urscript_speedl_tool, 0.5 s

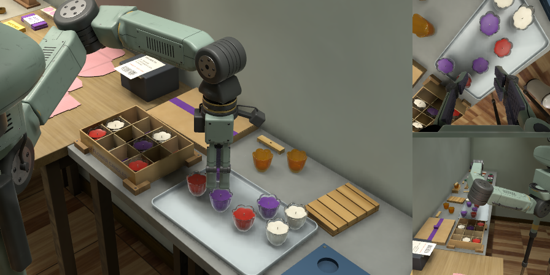R 26 771 984, -1 100 0, -2 0 -100, 54. Base. Camera 877, 0 58 82, 100 0 0

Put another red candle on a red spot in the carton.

speedl(in_tool([0.094, 0.093, 0.063, 0.00, 0.01, 0.28]), a=5)
rq_move(140)
set_base([0.000, 0.000, 0.000])
